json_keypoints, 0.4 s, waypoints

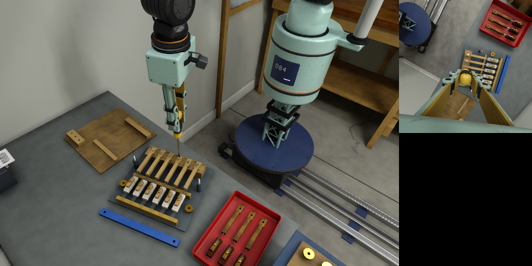R 806 -16 234, 0 0 -100, 92 39 0, 31. Base. Camera 1207 422 785, -53 -46 -72, -66 75 1
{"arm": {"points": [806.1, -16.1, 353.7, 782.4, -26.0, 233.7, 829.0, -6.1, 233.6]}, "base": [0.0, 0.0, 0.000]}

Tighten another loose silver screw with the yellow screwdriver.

{"arm": {"points": [805.0, -14.9, 345.5, 785.7, -23.3, 225.5, 824.4, -7.7, 225.5]}, "base": [0.0, -0.1, 0.000]}
